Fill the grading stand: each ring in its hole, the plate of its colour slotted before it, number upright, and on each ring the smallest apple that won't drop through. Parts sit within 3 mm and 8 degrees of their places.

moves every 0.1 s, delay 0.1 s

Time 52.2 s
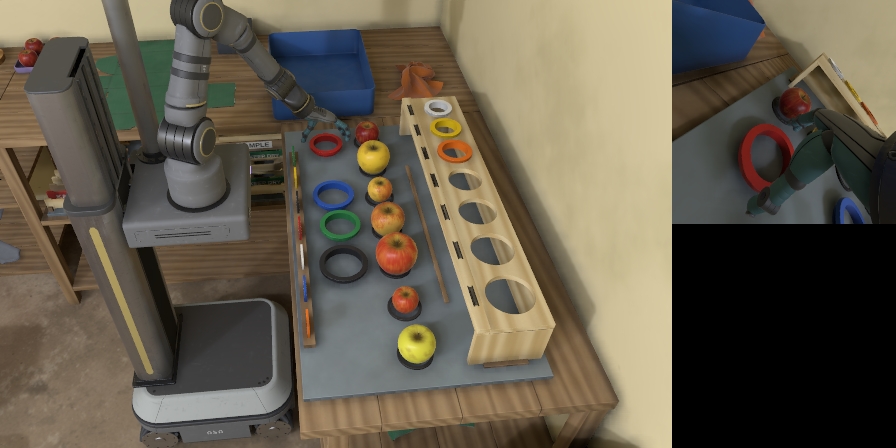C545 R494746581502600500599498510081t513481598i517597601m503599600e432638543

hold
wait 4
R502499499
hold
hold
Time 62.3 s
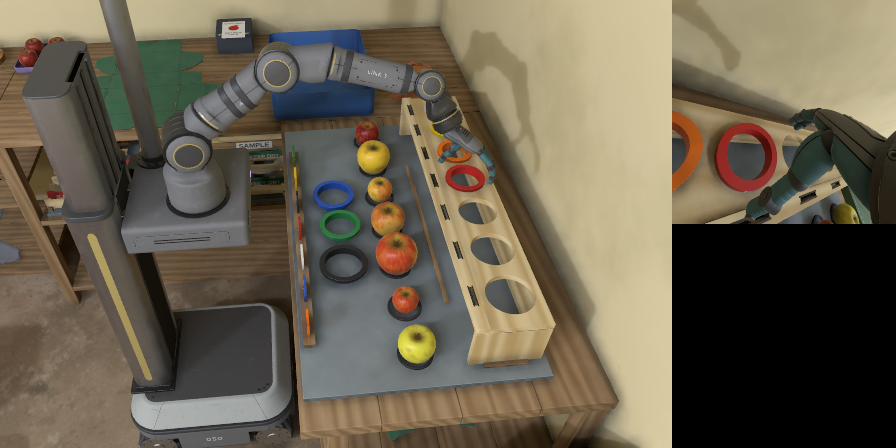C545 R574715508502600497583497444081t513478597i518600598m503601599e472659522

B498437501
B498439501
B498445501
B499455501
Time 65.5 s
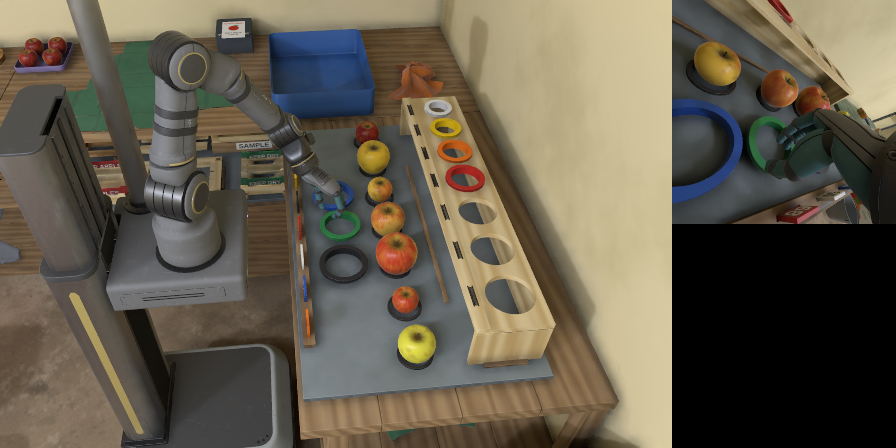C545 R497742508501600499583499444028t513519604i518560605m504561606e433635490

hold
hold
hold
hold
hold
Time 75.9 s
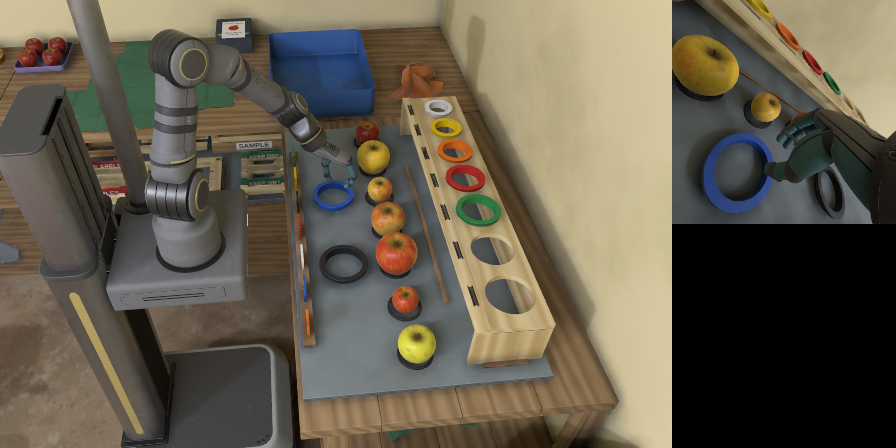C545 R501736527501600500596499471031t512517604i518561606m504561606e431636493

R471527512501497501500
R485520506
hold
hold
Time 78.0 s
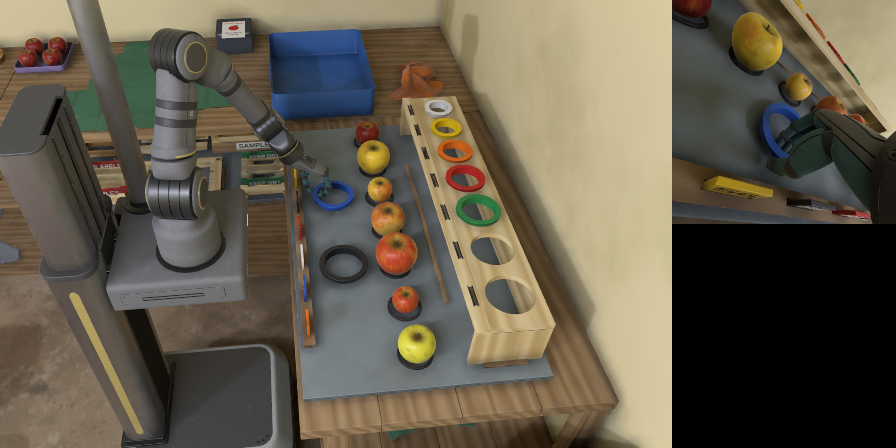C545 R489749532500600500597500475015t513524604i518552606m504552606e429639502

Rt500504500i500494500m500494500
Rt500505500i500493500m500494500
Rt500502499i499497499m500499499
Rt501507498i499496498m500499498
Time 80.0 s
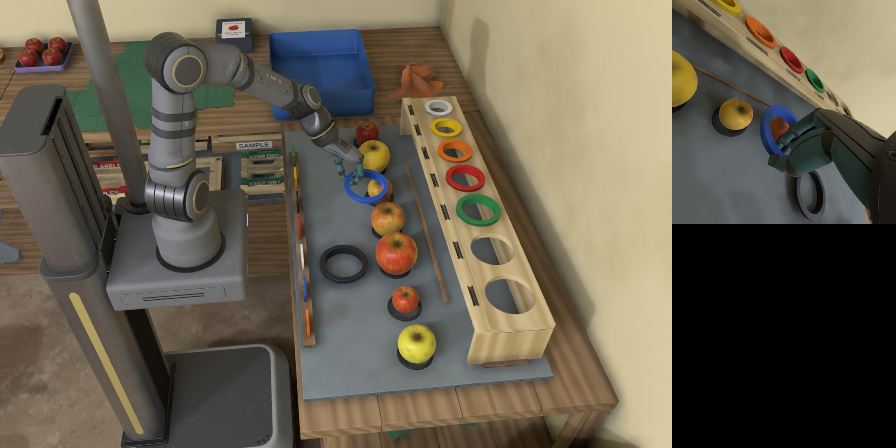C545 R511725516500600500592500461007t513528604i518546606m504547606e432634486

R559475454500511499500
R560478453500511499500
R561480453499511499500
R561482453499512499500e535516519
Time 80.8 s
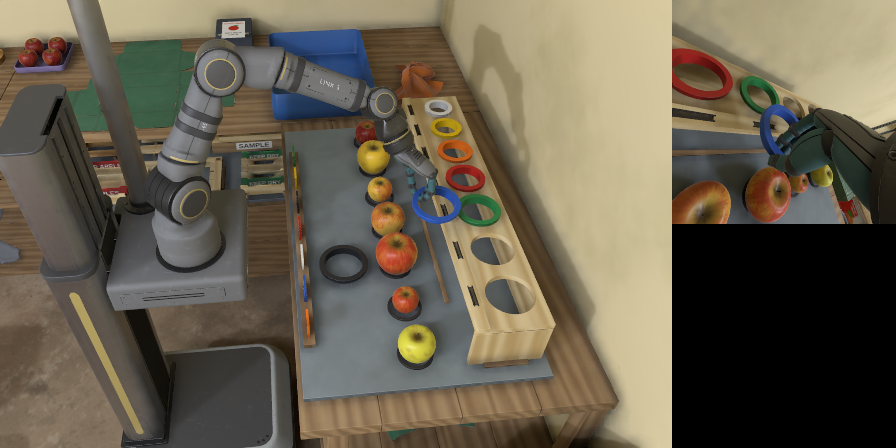C545 R548712488500600499580499440007t513528604i518546606m504547606e449641494

R557494456500508499500
R553498459500507499500
R546504464500506499500
R539509469500505499500
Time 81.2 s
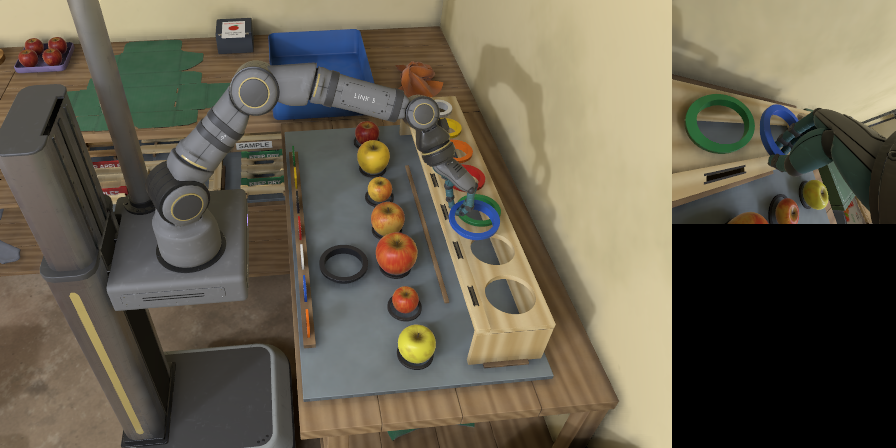C545 R565710475500600499575499433007t513528604i518546606m504547606e464651493

R526514479500504499500
R515517488
R506514495
hold
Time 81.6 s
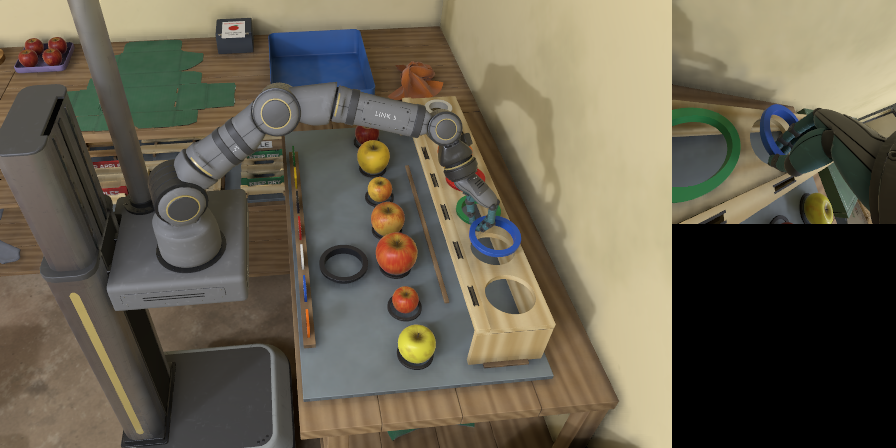C545 R574715468500600499572499430007t513528604i518546606m504547606e474660489

hold
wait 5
R499499500
hold
hold
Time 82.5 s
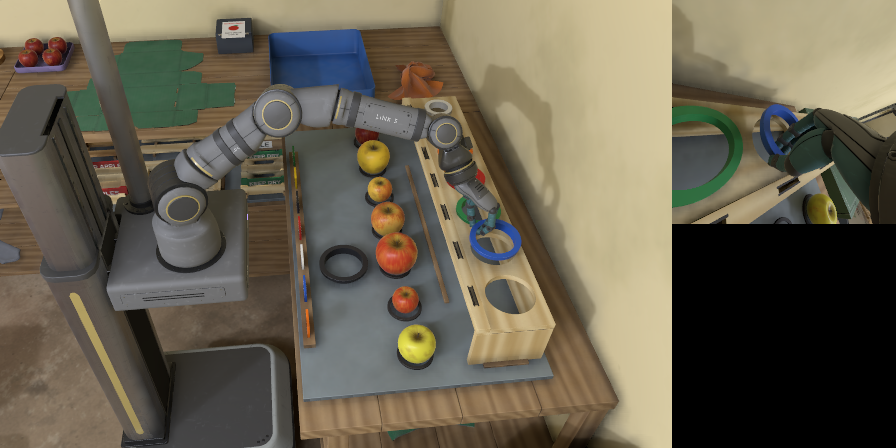C545 R574716468501600499572499430007t513528604i518546606m504547606e475661489

hold
R500500500
R501501500498500503500
R501503501497500506500
R501504500497500506500
R501506500
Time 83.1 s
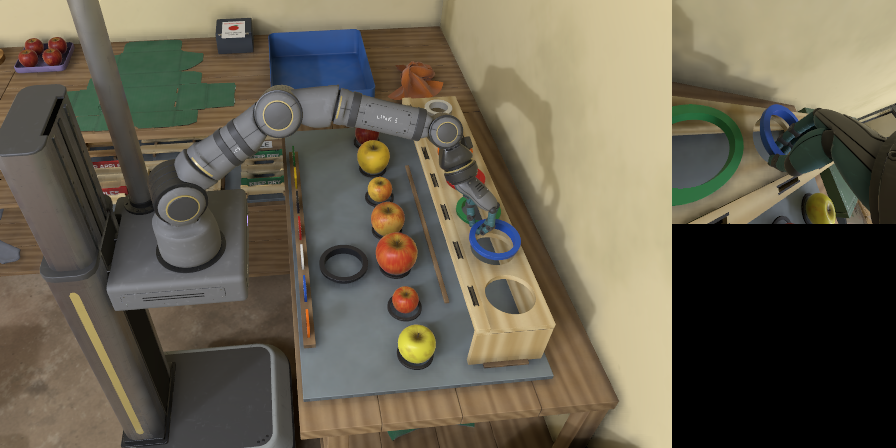C545 R574716468499600498572499430007t513528604i518546606m504547606e476662490

R500506499
R500506499
R500506499
R500506499499499499500
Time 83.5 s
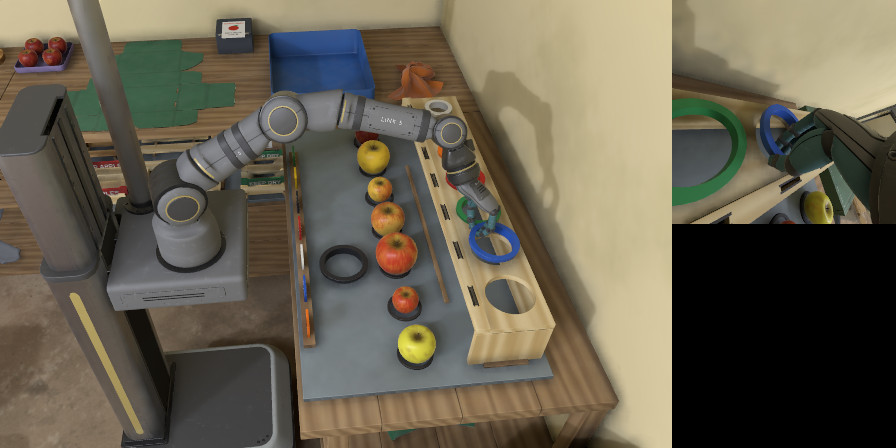C545 R574718468495600496572501430007t513528604i518546606m504547606e477664489

R500507500
R500507500498500498500
R500507500498500498500
R500506500498500498500
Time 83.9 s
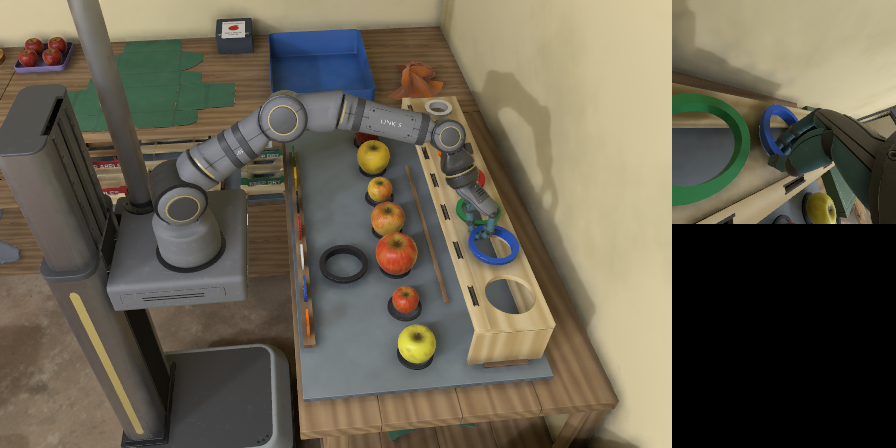C545 R574720468496600495572500431007t513528604i518546606m504547606e477664490

hold
hold
hold
Rt500512497
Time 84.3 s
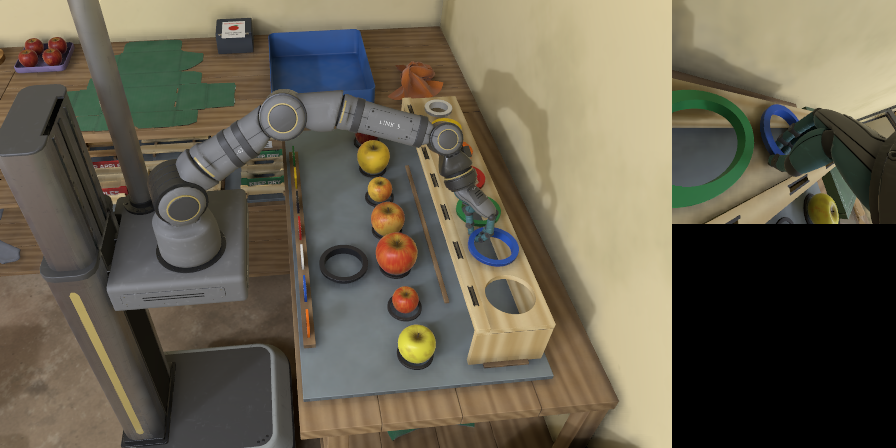C545 R574722469498600493572497431007t513528604i518546606m504547606e477664491

hold
Rt500510497i500493497m500496498
Rt500504499i500497499m500498499
R500501500t501500500i500501500m500501500
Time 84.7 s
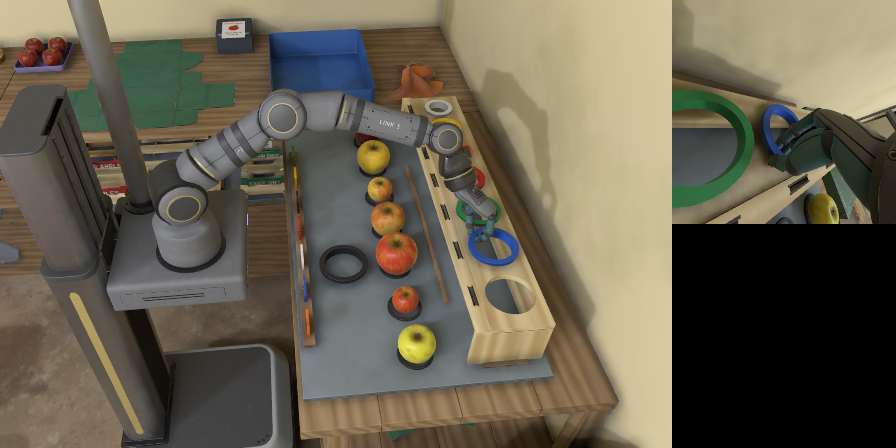C545 R574722469498600493572497431007t512528605i518547606m504547606e477664491

Rt500499500m500501500
Rt500498500i500502500m500502500
R500500500t500497500i500502500m500502500
R499498499t500494500i500505500m500505500
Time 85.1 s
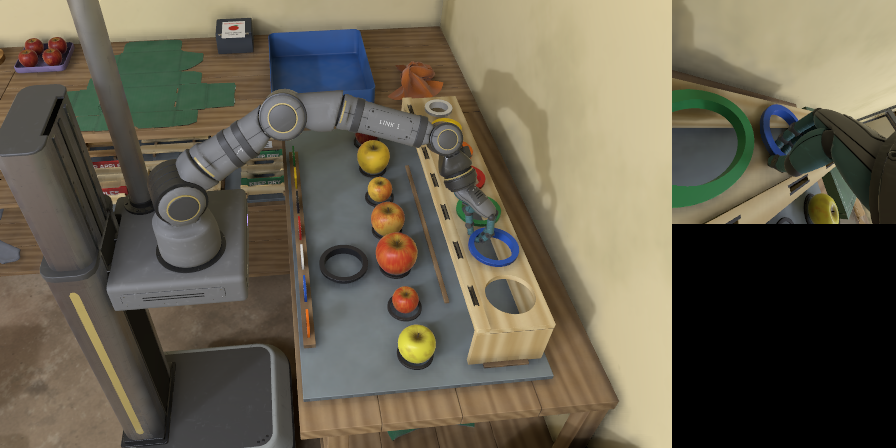C545 R574722469498600493572497431010t512527605i518549606m504550606e477664491

R495491500t500488499i500512499m500510499
R489481501500501500500t501486499m500510499
R478477504500503500500t500493500
R466479507501504500500t500500501
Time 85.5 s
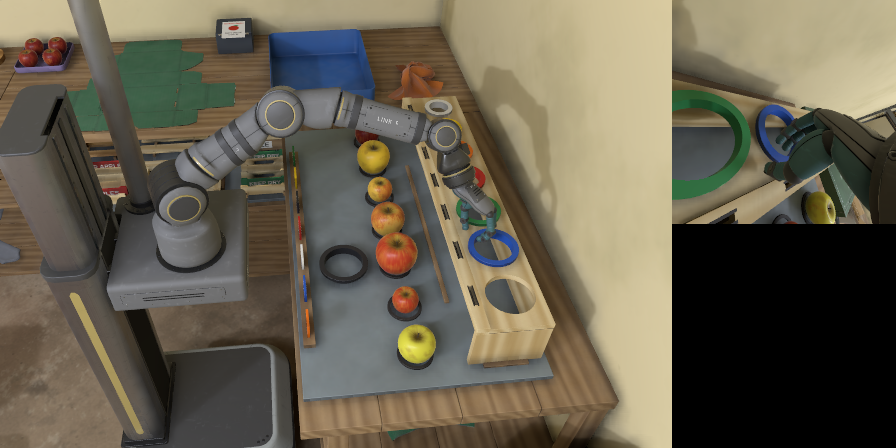C545 R572719469498600493572497430031t513515604i518559605m504559605e475663492

R455484509501505500500
R446486510501506499500t500503500
R439488511501507500500
R434489512502509500500
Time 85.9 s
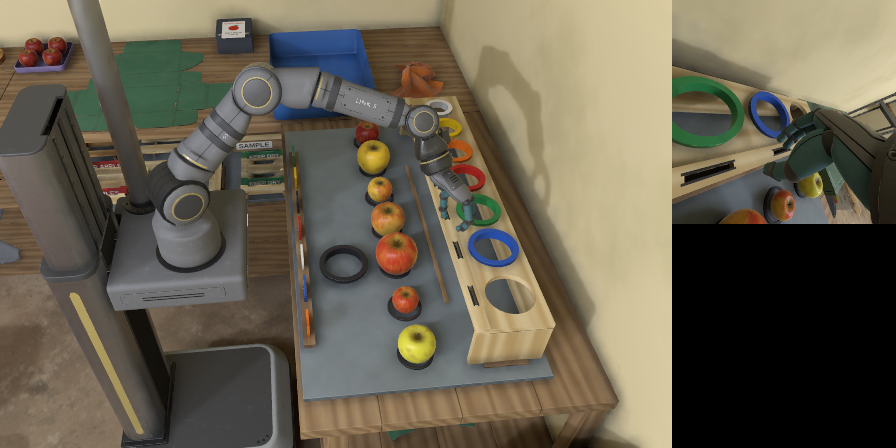C545 R559714472499600494568497427031t513517605i518561605m504561605e465652495

R431495513502510500500
R430502513502510500500
R431513513502510500500
R434522512502510500500
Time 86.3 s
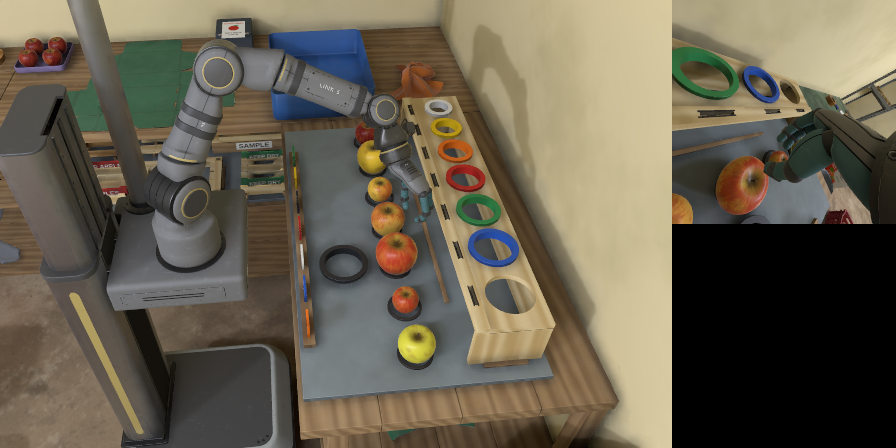C545 R539712476499600496561498420031t513518604i518561605m504561605e449641495

R438530512501510500500
R441537511501509500500
R443542511501508500500
R445547510501508500500
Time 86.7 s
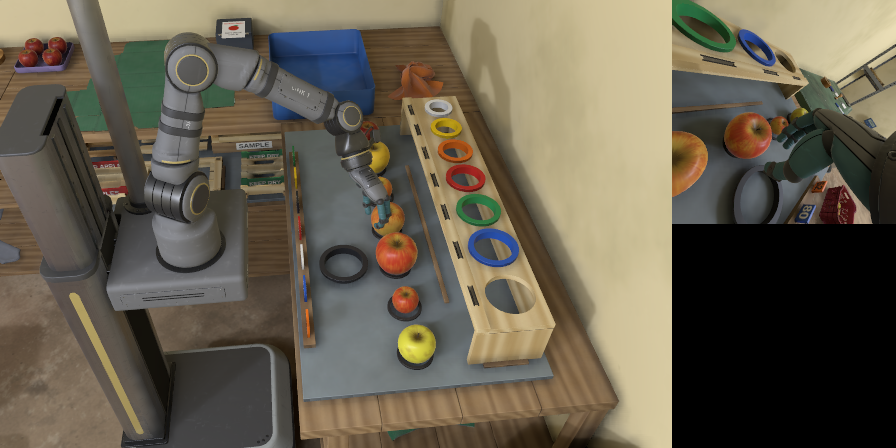C545 R519722480500600498552499415031t513518604i518561605m504561605e437636490

R450550509501507500500
R456551508501507500500
R467547506e502509528
R480539503501504500500e505511531
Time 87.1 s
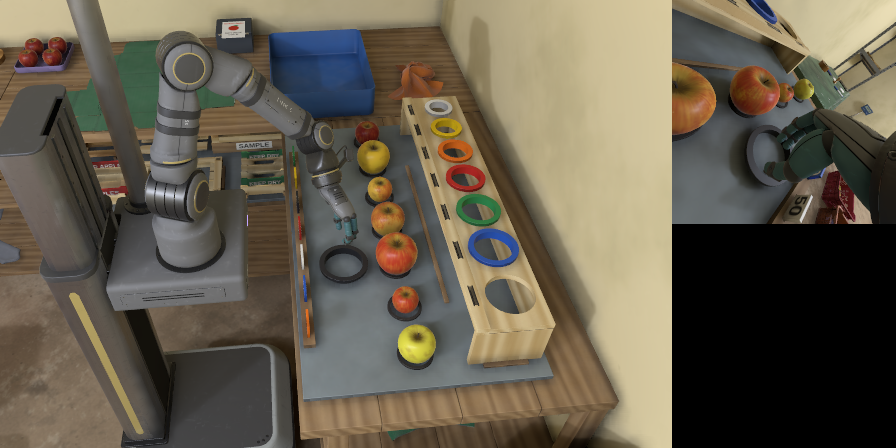C545 R504737483500600499546499411031t513518604i518561605m504561605e435636491

R490527501
hold
hold
hold
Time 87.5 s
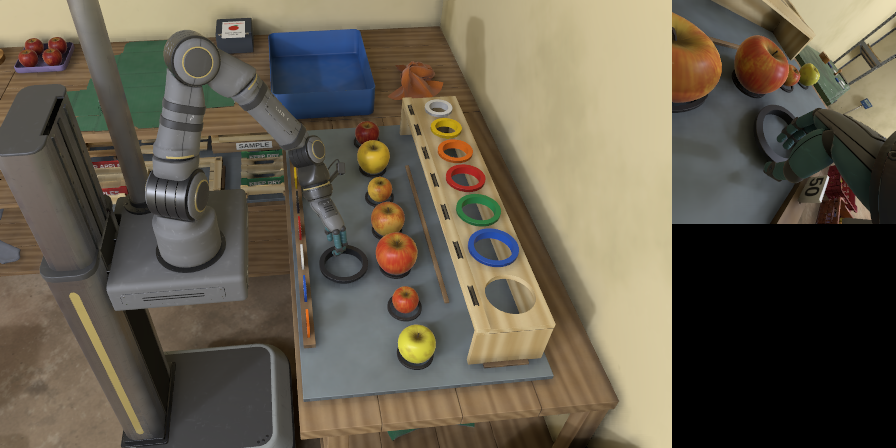C545 R500745483500600500543500410031t513518604i518561605m504561605e436639499

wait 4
R501500499
hold
hold
R501506500t500504500i500496500m500496500
R501511500t500505500m500495500
R501511500i500496500
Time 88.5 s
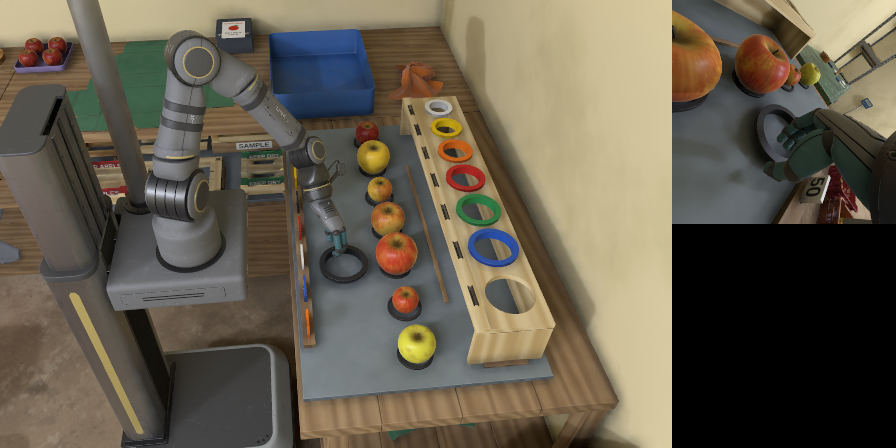C545 R500746483500600500543500410030t513518604i518561605m504560605e436639499

Rt500504500i500496500m500495500
Rt500504500i500496500m500495500
Rt500504500i500496500m500495500
Rt500504500i500496500m500495500
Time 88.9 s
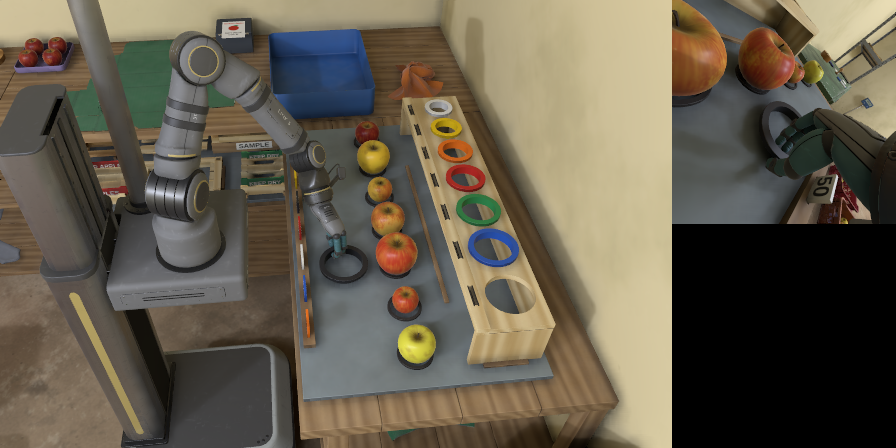C545 R501748483500600500543500410019t513523604i518555605m504554605e438641502

Rt500504500i500496500m500495500
Rt500504500i500496500m500495500
Rt500504500i500495500m500495500
Rt500499500i500495500m500500499
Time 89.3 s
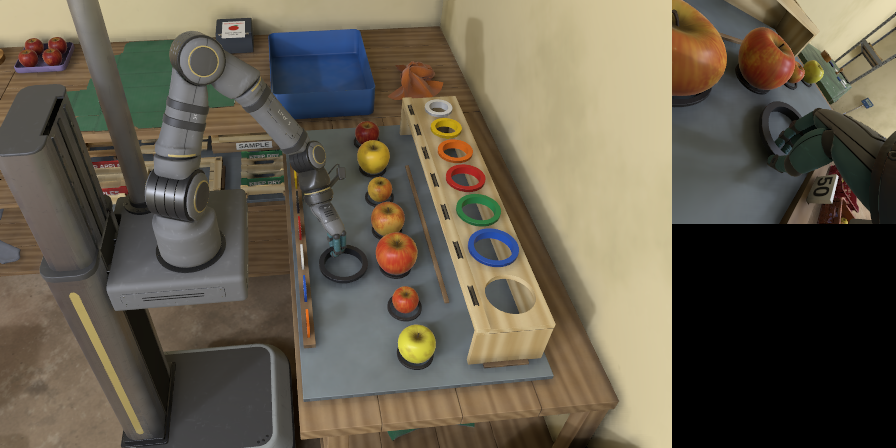C545 R501748483500600500543500410010t513527605i518551605m504549606e438641502

Ri500495500m500501499
Rt500505499i500499500m500498499
Rt500511497i500498498m500496499
Rt501512497i499497498m500495499
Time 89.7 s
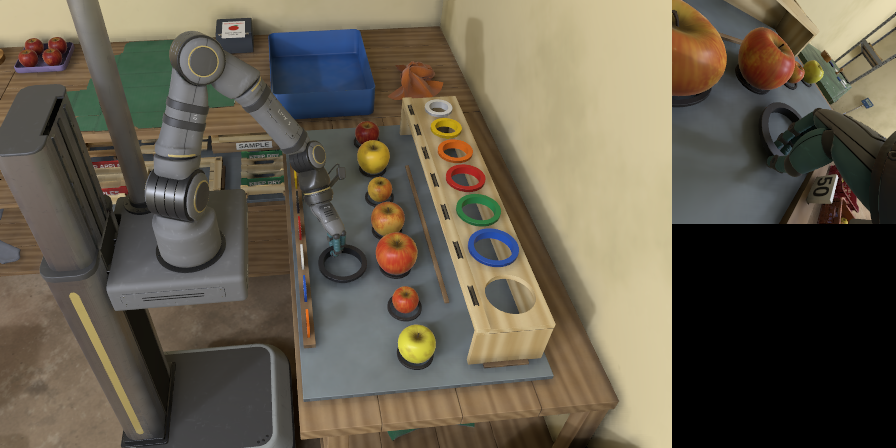C545 R501748483500600500543500410009t513526605i518547606m504549605e438641502

Rt500509498m500496499
R501498499t500509497
R501485499m500495498
R503469498i500495498
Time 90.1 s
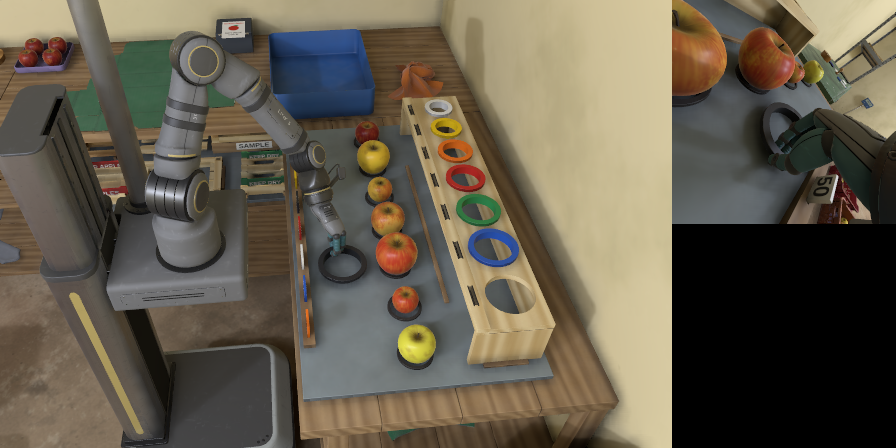C545 R501748483500600500543500410007t513529605i517548605m503548606e438641502

R507451496500502500500
R513440492500504500500
R522436486500508500500t500509497i500494498
R530437481499511500500t500511497i500493498m501494498
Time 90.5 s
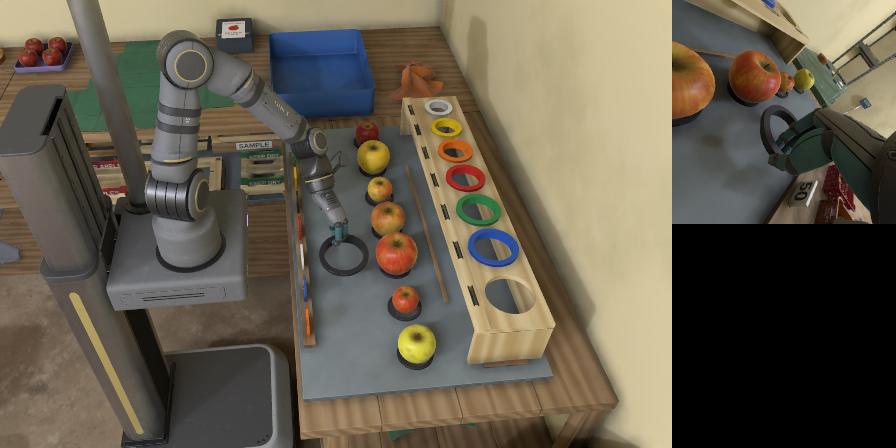C545 R502737483500600500542500409007t513529604i517549605m503548606e434636491

R539443476499512500500
R546449473499512500500m500494497
R552458469499509500500
R557465467
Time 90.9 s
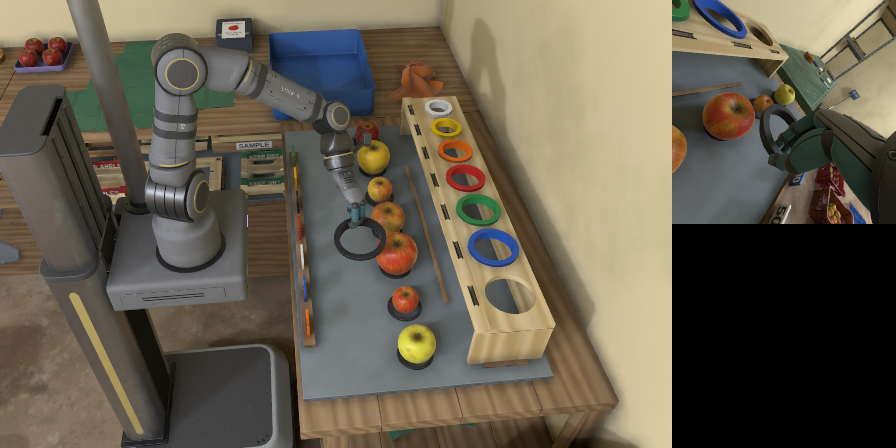C545 R513718476500600499531499405007t513529605i518548605m504548606e434634486

R561474465499500500500
R563480464500494499500
R563486463500488499500
R562491463500483499500
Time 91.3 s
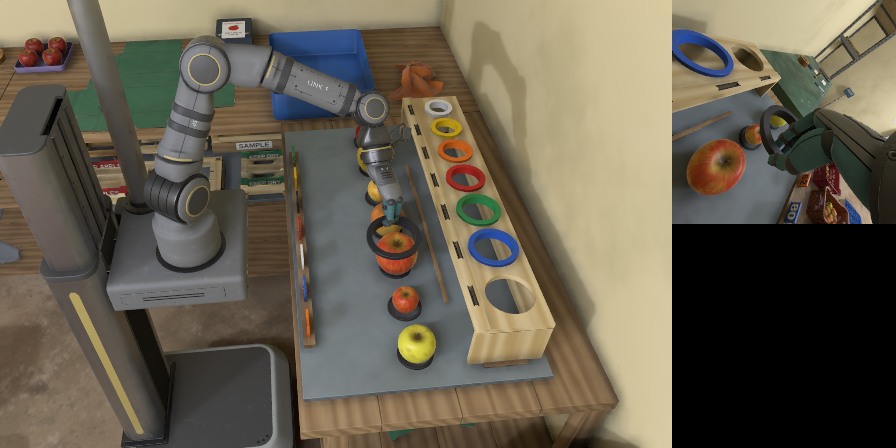C545 R530709467500600499528499404007t513529605i518548605m503547606e445640494

R560495464499480499500
R558499465499477499500
R558502466499476499500
R557505466500476499500
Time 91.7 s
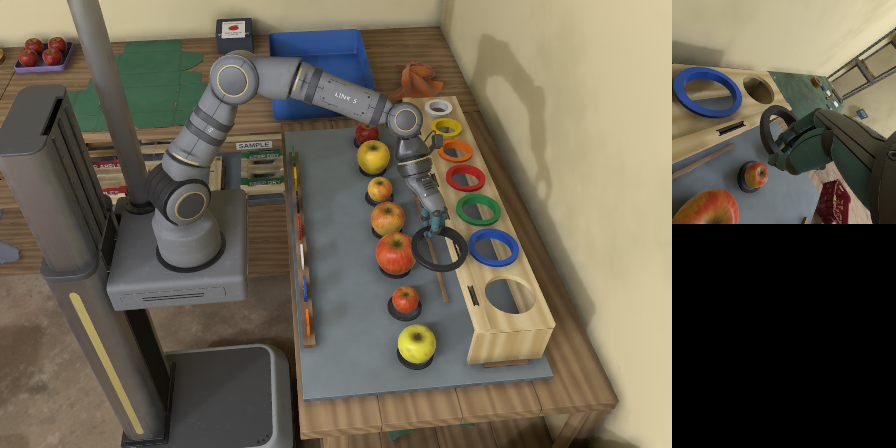C545 R549707456500600499546499411007t513529605i518548605m503547606e458646492

R556508466500479499500
R554510467500481498500
R548514471500486498500
R540516476500490498500
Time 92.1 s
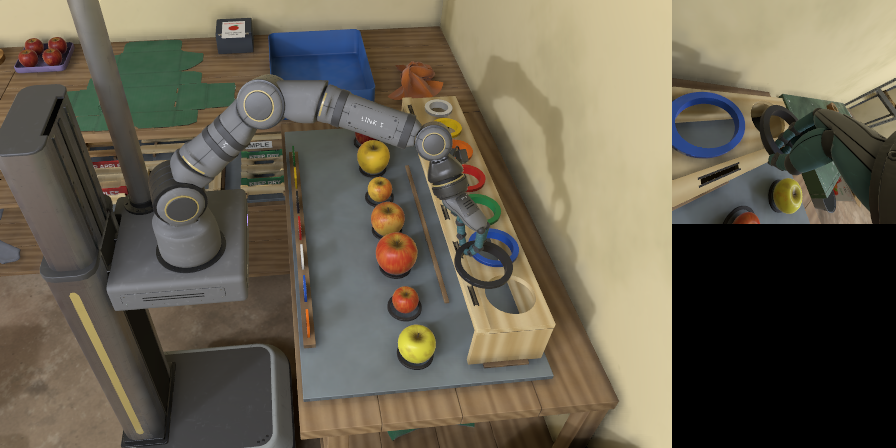C545 R566709446500600498565499424007t513529605i518548605m503547606e471654483

R527519484500494499500
R515518491
R506514497
hold
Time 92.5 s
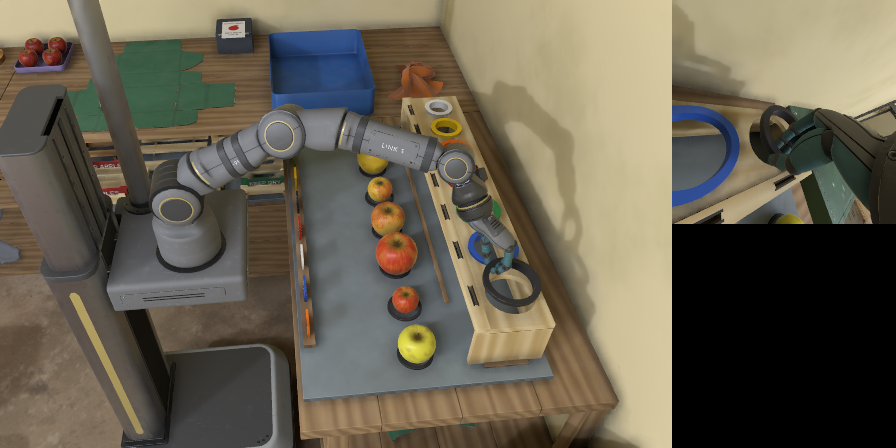C545 R576714440501600498571498430007t513529605i518548605m503547606e479664476

R501503500
R500501500500500499500
hold
Rm501493497
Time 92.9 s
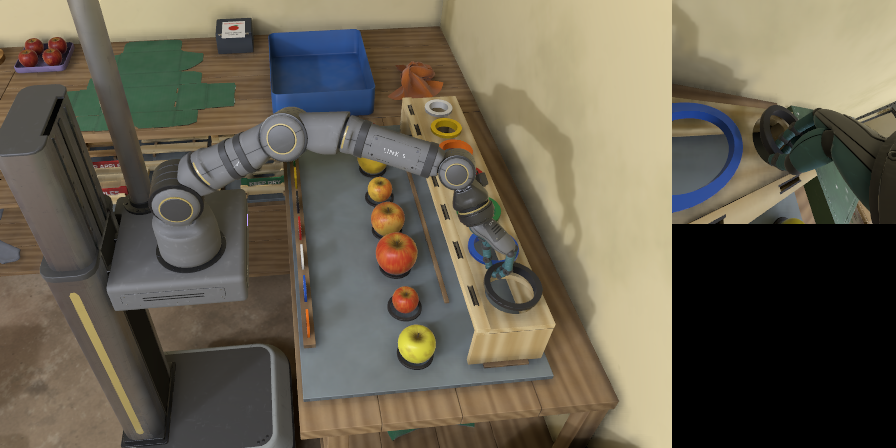C545 R577716440501600498572498430007t513529605i518548605m503547606e479664476

hold
hold
R501501500499500501500
R502503501499500502500
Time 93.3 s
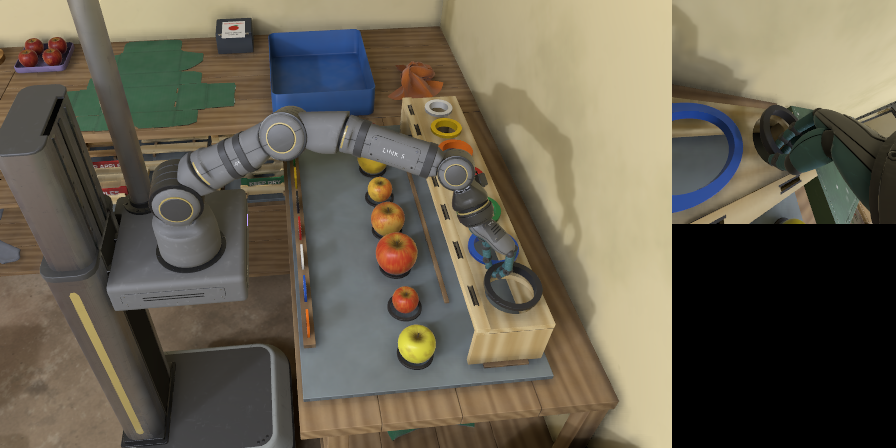C545 R577716440502600498571498430006t513529605i518548605m503547606e479664476

R502506501
R502507501499500502500
R501507500499500501500
R500507500498500499500
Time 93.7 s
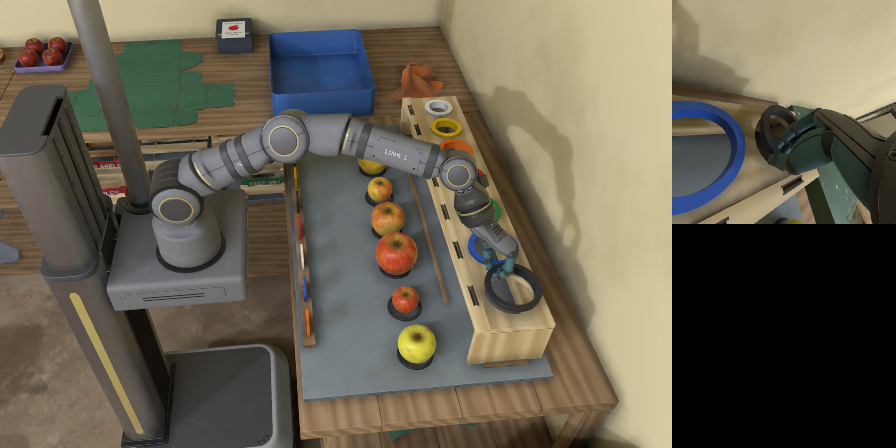C545 R577718440500600497572498430006t513529605i518548605m503547606e480666476

R500507500
R500508500498500498500
R500508500498500497500
R499508500497500497500
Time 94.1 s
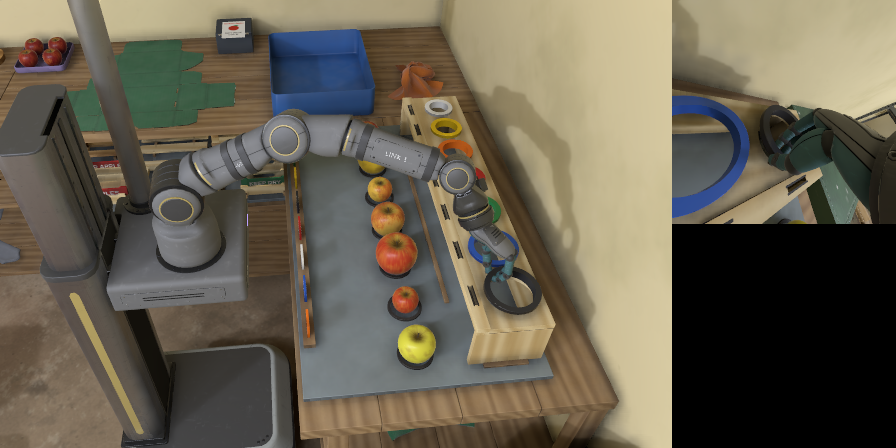C545 R577720440501600496572496430006t513529605i518548605m503547606e480666477

hold
hold
hold
hold
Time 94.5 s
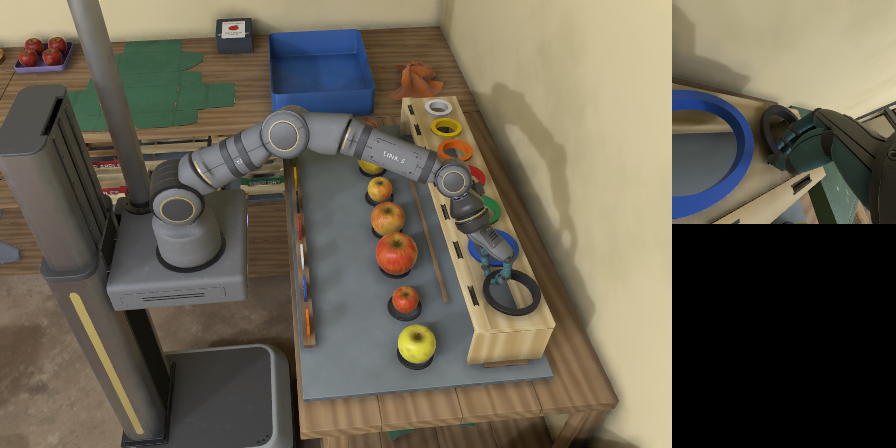C545 R577722440503600493571493430006t513528605i518548605m503547606e480665479

hold
hold
R500500500
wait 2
R499501500t500506498i500497499m500497498
Rt500499500i500499500m500499500
R500501499i500501500m500501500
R500501499t500498500i500501500m500501500
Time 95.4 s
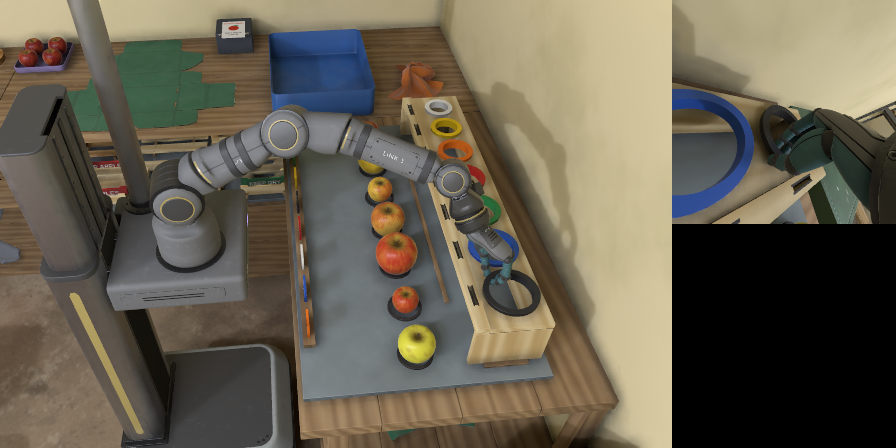C545 R577722440503600493571493430008t513528605i518549606m503548606e480665479

R500500499t500497500i500502499m500502499
R499498499t500496500i500503500m500503500
R494490499500498500500t500492500i500507500m500508500
R488481497500496500500t499492500
R480476492501491501500t499497500
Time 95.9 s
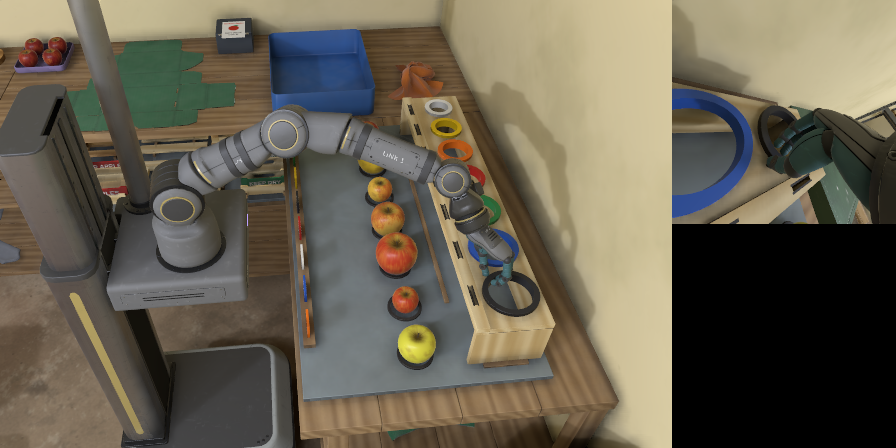C545 R577722440503600493572493431015t513524605i518552605m503551606e479665479

R475477487501487501500t500501500
R477480482501483502500t500502500
R481483478501482501500
R484485475501481501500t500501500
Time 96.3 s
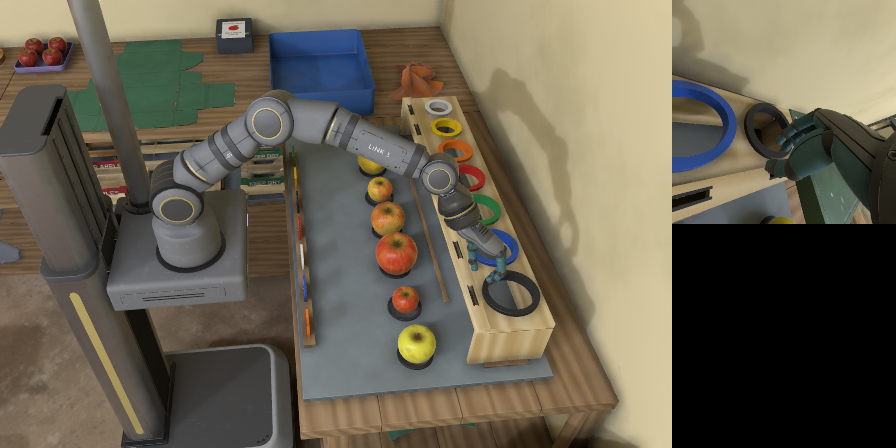C545 R570715437503600494579494439023t513521605i518556605m503557606e473655477

R484488474501482501500
R478492475501482501500
R472496477501483501500
R463501480501484501500
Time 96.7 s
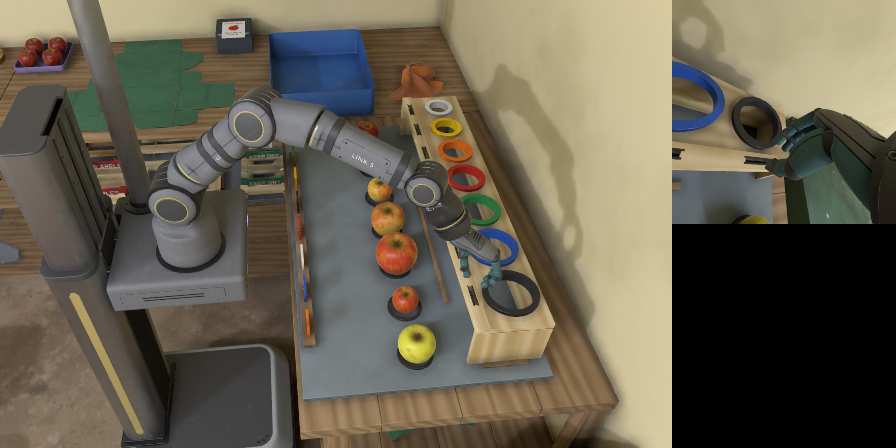C545 R565711430503600496589496455022t513522605i518556605m503557606e467650468

R457505483501485501500
R452509487501487501500
R449511491501488501500
R447513494501489501500
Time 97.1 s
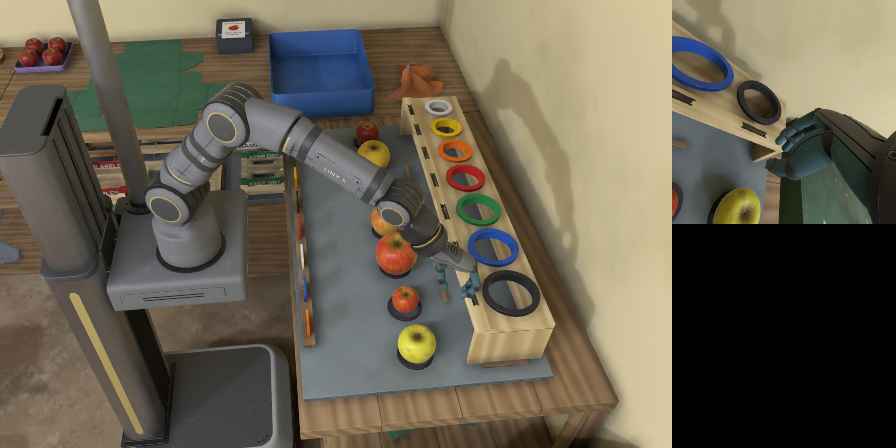C545 R553712424503600497595497470022t513522605i518556605m503557606e458644461

R447514497501489501500
R448515500500490502500
R450515502500491502500
R452515504500492501500
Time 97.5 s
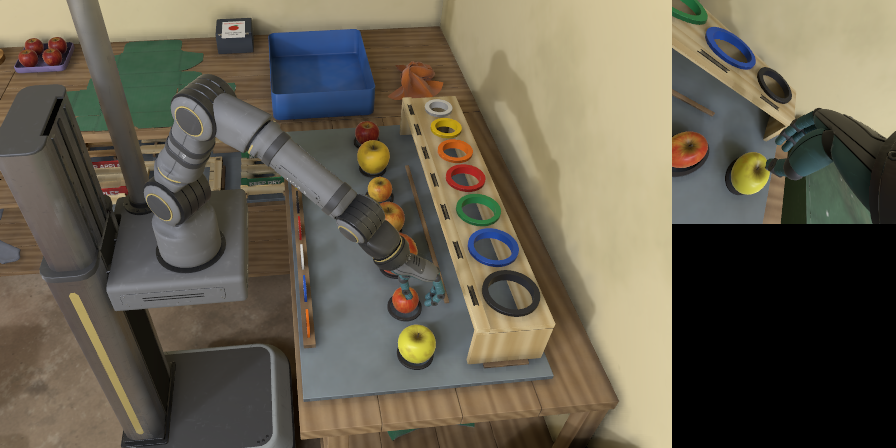C545 R537716422502600498598497481022t513522605i518556605m503557606e447639459

R453515505501492501500
R453516506501492501500
R454516507501493501500
R453517508500493501500
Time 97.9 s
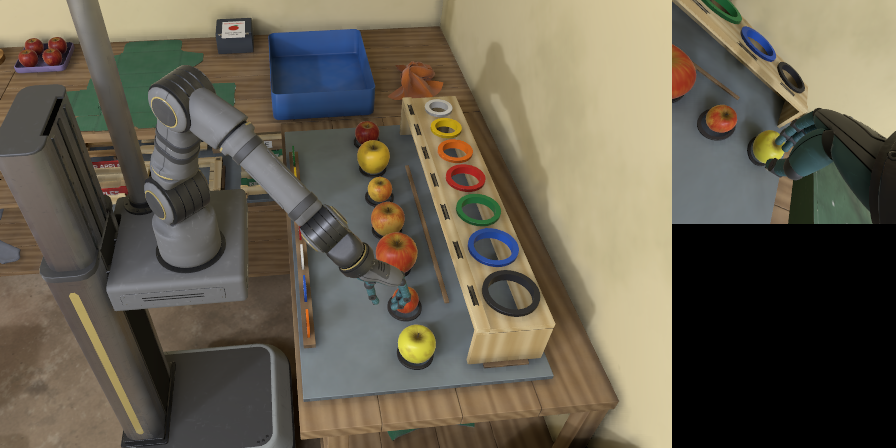C545 R522721424502600499599498490022t513522605i518556605m503557606e438635461

R452517509500492501500
R450519510500492501500
R448520511501491501500
R447522511501491501500
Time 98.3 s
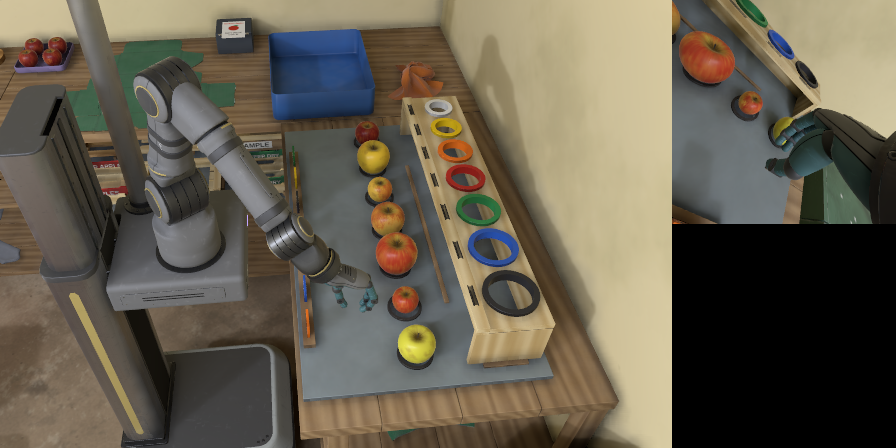C545 R507726426501600499600499498022t513522605i518556605m503557606e432634465

R448524509501491501500
R457525506501492501500
R470524503500494501500
R484519501500496501500
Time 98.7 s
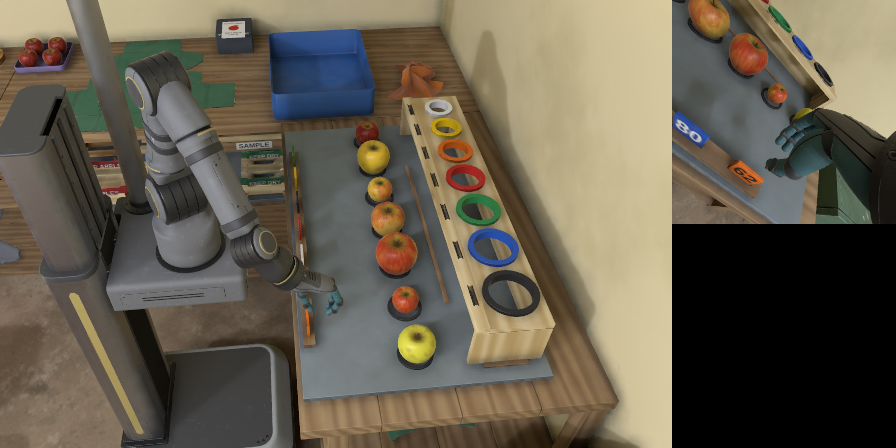C545 R492733429501600500600499507022t513522605i518556605m503557606e428633468

R493512500
hold
hold
hold
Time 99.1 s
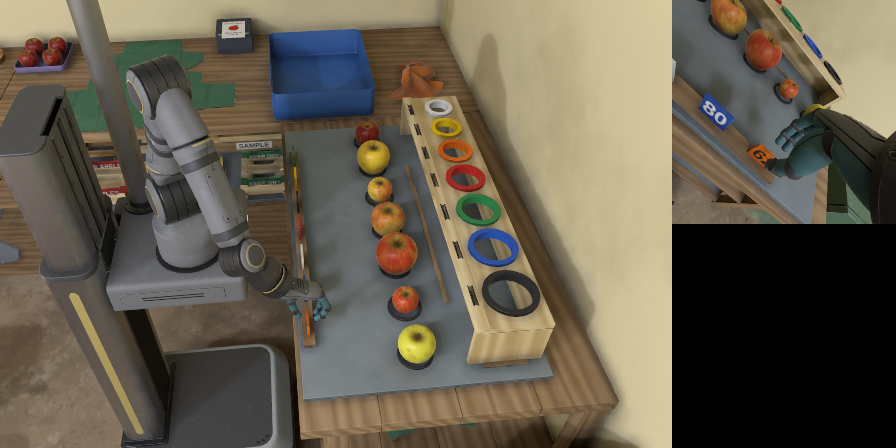C545 R487738429500600500599500510022t513522605i518556605m503557606e429633465

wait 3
R501500500
hold
hold
R501507501t500505500i500495500m500494500
R501514501
R501518501t500505500i500495500m500494499
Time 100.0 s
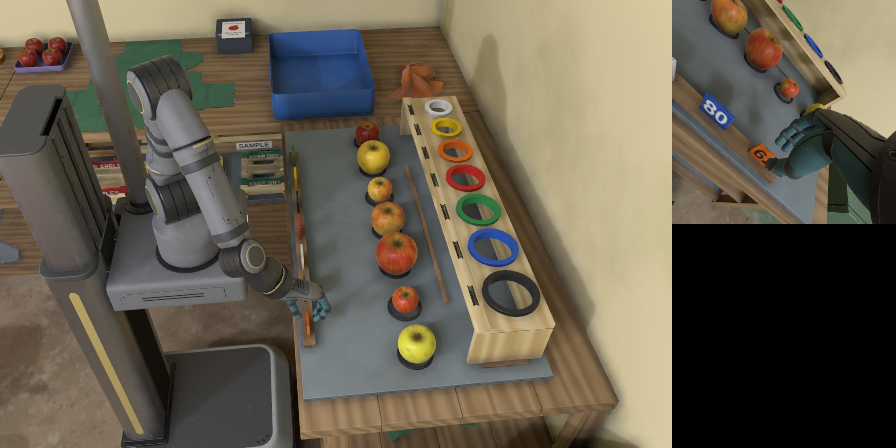C545 R487739430500600500599500510018t513524605i518555605m503554606e430633465

R501518501t500505500i500494500m500493499
R501512501t500505500i500495500
Rt500505500i500494500m500495500
Rt500505500i500494500m500495500
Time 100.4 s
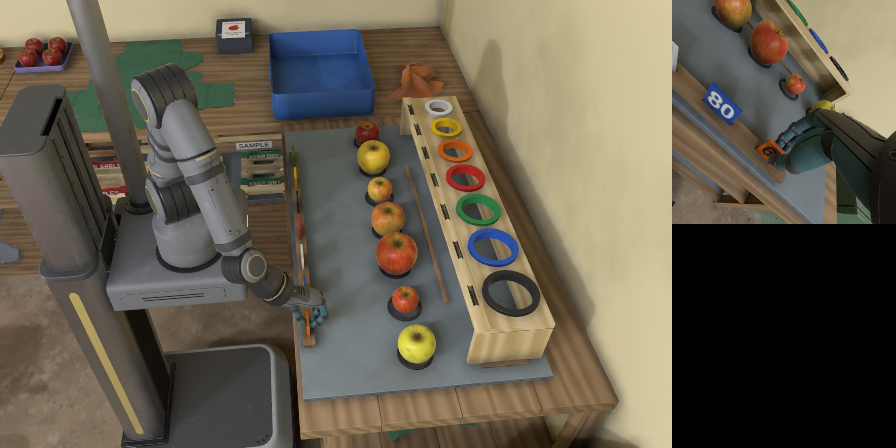C545 R488744430500600500599500510005t513530605i518548606m503547605e432634461

Rt500502500i500494500m500497500
Rt500504498i500497498m500499499
Rt501509496i499496497m500499498
Rt501513495i499495497m500498498
